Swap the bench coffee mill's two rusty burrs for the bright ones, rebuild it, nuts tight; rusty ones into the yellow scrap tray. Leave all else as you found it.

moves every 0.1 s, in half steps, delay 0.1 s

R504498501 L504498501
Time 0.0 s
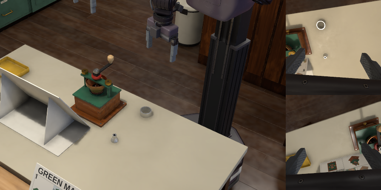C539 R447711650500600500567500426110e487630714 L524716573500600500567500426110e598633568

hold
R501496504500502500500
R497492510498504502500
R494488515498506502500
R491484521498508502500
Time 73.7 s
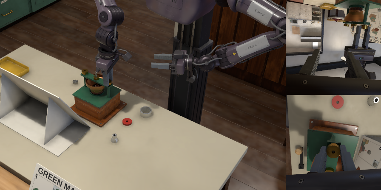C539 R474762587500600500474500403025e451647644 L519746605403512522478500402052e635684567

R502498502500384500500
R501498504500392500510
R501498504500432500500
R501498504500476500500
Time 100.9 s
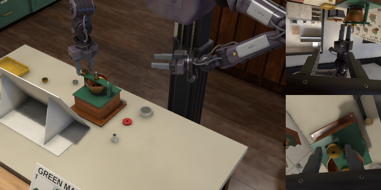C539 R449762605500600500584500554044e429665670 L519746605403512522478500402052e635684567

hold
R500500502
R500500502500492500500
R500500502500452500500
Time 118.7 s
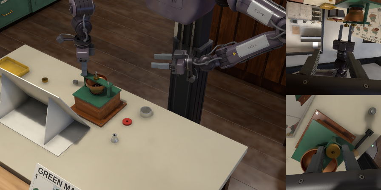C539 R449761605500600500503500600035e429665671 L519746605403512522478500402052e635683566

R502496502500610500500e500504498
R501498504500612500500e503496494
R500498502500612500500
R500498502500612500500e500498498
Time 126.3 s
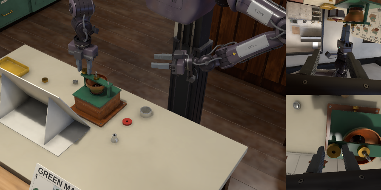C539 R449761605500600500591500458027e429666671 L519746605403512522478500402052e635683566

hold
R500500502500492500500
R500498502500452500500e503484496
R500498502500408500500
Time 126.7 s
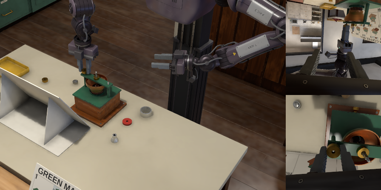C539 R449761605500600500594500465025e429666671 L519746605403512522478500402052e635683566

R500498502500388500500
R500498502500384500500e507474491
R500498502500384500500
R500498502500384500500
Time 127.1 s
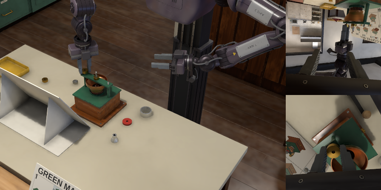C539 R449761605500600500589500546025e430661669 L519746605403512522478500402052e635683566

R500498502500384500500e509474491
R499500504500384500500
R499500504500386500500e512472490
R499498504500386500500e505488495
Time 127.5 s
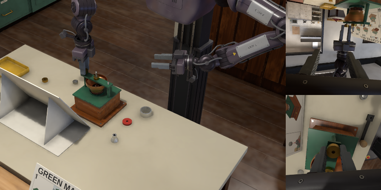C539 R449761605500600500521500598025e432656668 L519746605403512522478500402052e635684567

R500500502500384500500
R500500502500384500500e498504502
R499500504500384500500
R499500504500384500500e500502498
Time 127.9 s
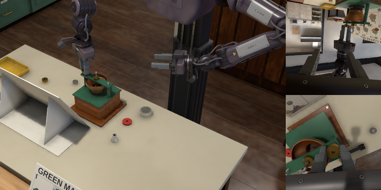C539 R449761605500600500438500579025e433654667 L519746605403512522478500402052e635683566

R499500504500384500500
R499500504500386500500e500504498
R499500504500386500500e498508500
R499500504500384500500e498506498
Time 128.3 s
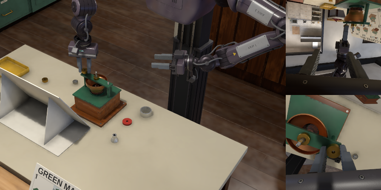C539 R449761605500600500400500503025e433653667 L519746605403512522478500402052e635684567

R499500504500384500500e501502496
R499500504500384500500e503500494
R499500504500384500500e503500494
R500500502500384500500e500500498
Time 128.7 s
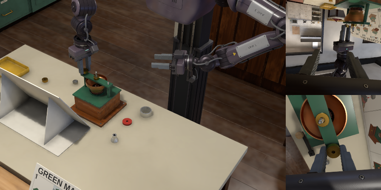C539 R449761605500600500434500425025e433653667 L519746605403512522478500402052e635684566

R500500502500384500500
R500498502500392500500
R499494504500434500500
R500488502500478500500
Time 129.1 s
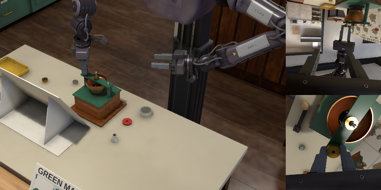C539 R449761605500600500509500400025e434651666 L519746605403512522478500402052e635683566

R500490502500496500500
hold
hold
R500492502
R497486506500504500500
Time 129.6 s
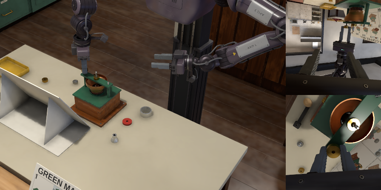C539 R449759605500600500513500401025e434650667 L519746605403512522478500402052e635683567

R476486515498520500500
R448494524498538500500
R422514533500556500500
R405538540500568500500e471552542
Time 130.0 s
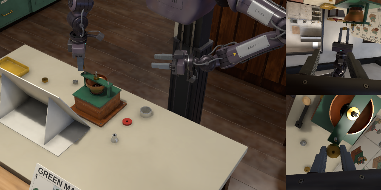C539 R444757607500600500498500400025e432650671 L519746605403512522478500402052e635683566

R401552542500572500500e471564542
R401556542500572502500e479564535
R405558540500570502500e486558524
R407560543500570502500e492552515
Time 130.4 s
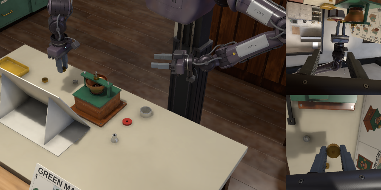C539 R422768615500600500447500415025e427662681 L519746605403512522478500402052e635683567

R409562539500568502500
R411566537500566500500
R414572536500562500500
R422576533498556502500
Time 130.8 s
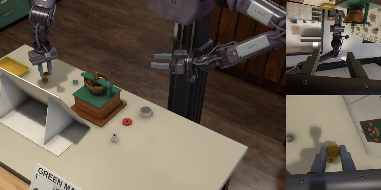C539 R402782624501600500412501453025e426673683 L519746606403512522478500402052e636684567

R448572523498540502500
R476560511500520502500
R494542501500506502500
R502524500500502502519
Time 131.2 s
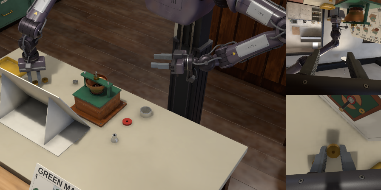C539 R389798629501600500402501482025e427685678 L519746606403512522478500402052e636684567

R504510501
hold
hold
hold
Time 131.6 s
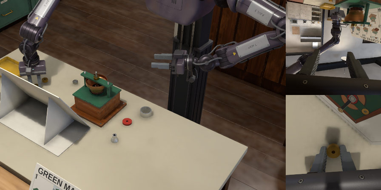C539 R389802629500600500401500483028e428688677 L519746606403512522478500402052e636684567

hold
hold
hold
hold
R504474501500502500500
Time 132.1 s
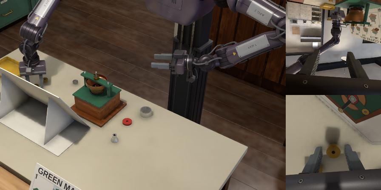C539 R389802629500600500401500483044e428688677 L519746606403512522478500402052e636684567

R513448496500510500500
R539432486500534500500
R564428475500556500500
R578426467500570500500
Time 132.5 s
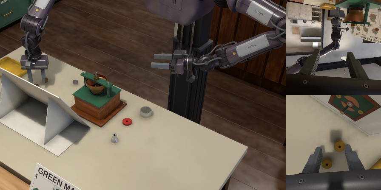C539 R395791626500600500400500501044e426682681 L519746606403512522478500402052e636684567

R582430464500576498500
R587436462500580498500
R589440463500582500500e501490492
R589440461500582500500e503474478
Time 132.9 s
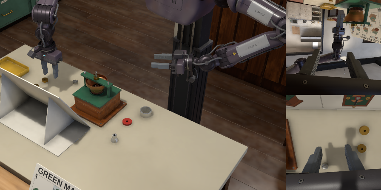C539 R413776618500600500417500556044e425678686 L519746605403512522478500402052e636684567

R591442461500584498500e505456464
R593446461500586498500e511444451
R593448461500586498500e516446446
R593452459500588498500e518456448
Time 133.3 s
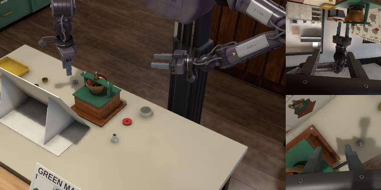C539 R433763609500600500466500594044e426669679 L519746606403512522478500402052e635683566

R595456460500590500500e523462443
R597464460500592500500e530464434
R593478461500588498500e530480438
R571502470500566498500e522504451
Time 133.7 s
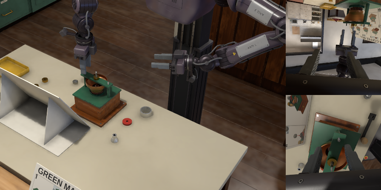C539 R454755600499600500533501594044e431660667 L519746605403512522478500402052e635683566

R543522484500542498500
R519518495500522500500
hold
hold
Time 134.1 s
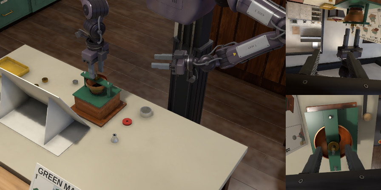C539 R462758596500600500558500582044e435662659 L519746605403512522478500402052e635684566

hold
R500518502
R500536502
R499534504
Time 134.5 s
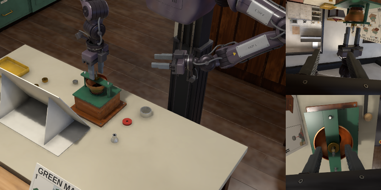C539 R462761596500600500558500582044e435663659 L519746605403512522478500402052e635683567

R499520504498498500500
R499508504
hold
hold
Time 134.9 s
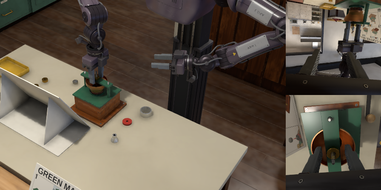C539 R462765596500600500557500582044e435666659 L519746605403512522478500402052e635683566

R500500502500500500475
hold
hold
R499498504
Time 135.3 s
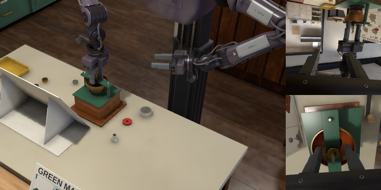C539 R462765596500600500557500582044e435666658 L519746605403512522478500402052e635683566

hold
hold
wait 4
R500478502
R500456502
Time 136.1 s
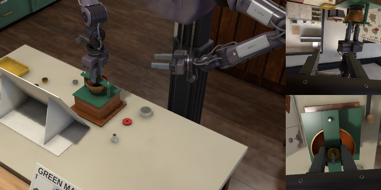C539 R462765596500600500557500582028e435666658 L519746605403512522478500402052e635683566

R502440502e503460507
R499434508500498500500e507444509
R483442520500484500500e500448524
R464462535500466500500e490466541
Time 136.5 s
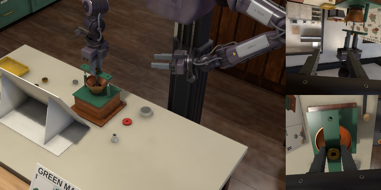C539 R461753596500600500556500583028e435658661 L519746605403512522478500402052e635683566

R443496556500446500500e479488556
R429526568500432500500
R426546572500430500500
R429554570500432500500
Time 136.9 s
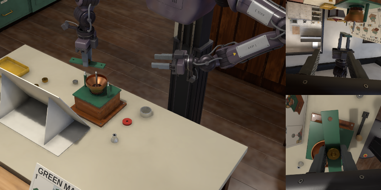C539 R450752607500600500522500598028e431654673 L519746605403512522478500402052e635683566

R433558567500434500500
R436560563500434500500e482542554
R438564561500436502500e484552550
R438570561500438502500e489552547
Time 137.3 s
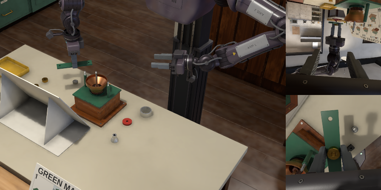C539 R435765621501600500471500596028e426660686 L519746605403512522478500402052e635683566

R441574558500442500500e491554543
R445576554500444500500e494562538
R450582549500450502500e498556526 Le494502497
R459586542500458502500e502556514
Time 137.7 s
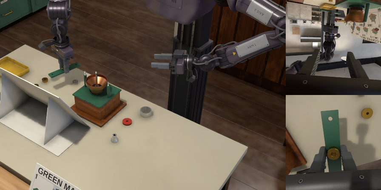C539 R422782633500600500432500574028e424672696 L519746606403512522478500402052e635683567

R476576525498474500500e502548498
R490560511498488500500e502530484
R500538502
R502522500500498502516
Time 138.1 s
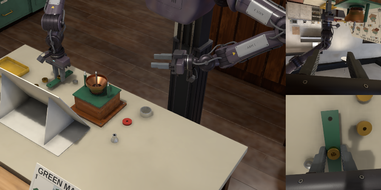C539 R415799640500600500418501558028e425682696 L519746606403512522478500402052e635683566

R504508501
hold
hold
hold
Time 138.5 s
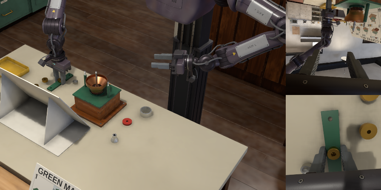C539 R415803640500600500418500557032e425683695 L519746606403512522478500402052e635683566

hold
hold
hold
R502474502500502500500
R504446499500506500540
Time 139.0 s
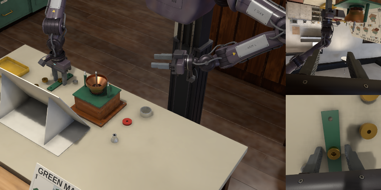C539 R416802640500600500418500557044e425683695 L519746606403512522478500402052e635683566

R521428481500520500540
R542424464500538500540
R556424452500550500540
R563428445502558498540
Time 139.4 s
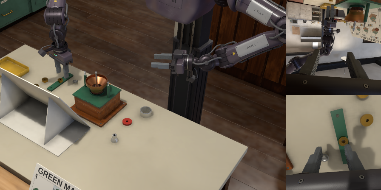C539 R421787634499600499432500573045e425678698 L519746606403512522478500402052e635683566

R566430439502562498540
R568434437500566500540e500484443
R570438438500568500529e505484440
R570442438500568498500e509470429 Le498500498
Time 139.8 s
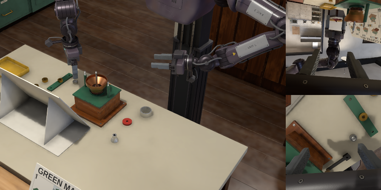C539 R436772620499600500473500596103e425675690 L519746605403512522478500402052e635684566

R573446434500570498500e516450420
R573450432500572500500e525444413
R575460430500574500500e534452410 Le502502502
R573476434500572500500e537468417
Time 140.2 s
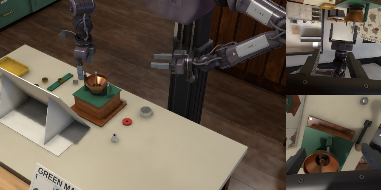C539 R451760605500600500526500597110e428666673 L519746605403512522478500402052e635683566

R554502453500552500500e532488434
R532522475500532500500e521508457
R513520492e507512483
R502508500498504498500e503504494
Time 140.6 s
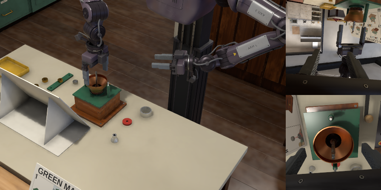C539 R462762596499600500557500582110e435663659 L519746605403512522478500402052e635683567

hold
hold
R502514502
R500530502
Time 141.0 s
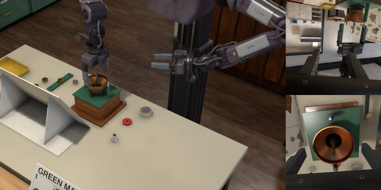C539 R462762596500600500558500582110e435663658 L519746606403512522478500402052e635684567

R499530504
R499520504
R499510504
hold
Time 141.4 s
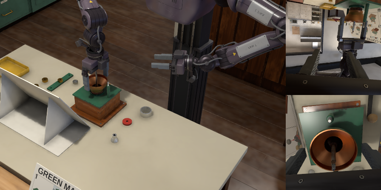C539 R462768596500600500558500582110e435666657 L519746605403512522478500402052e635684567

hold
R500498502500500500470
hold
hold
hold
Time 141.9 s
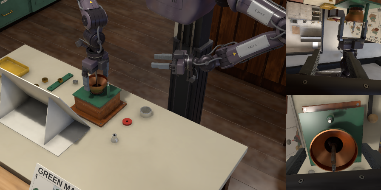C539 R462768596500600500558500582110e435667657 L519746605403512522478500402052e635684567

hold
hold
hold
hold
R501474504
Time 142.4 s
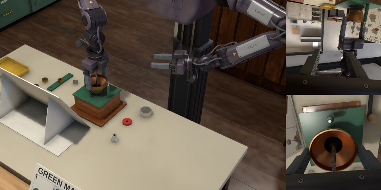C539 R462768596500600500557500582089e435667657 L519746605403512522478500402052e635684567

R501448504
R499428504
R499422504e507448507
R500420502e513436506
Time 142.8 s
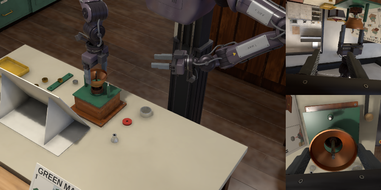C539 R462759596500600500557500582089e435662659 L519746605403512522478500402052e635684567

R501428506e508448513
R498450530
R492476555e485480546
R480510578e477494561
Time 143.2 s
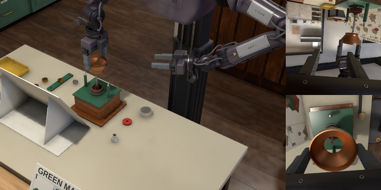C539 R462744598500600500557500582089e435651664 L519746605403512522478500402052e635683567

R468536588e471512569
R454556580e472528565
R442568562
R434576539
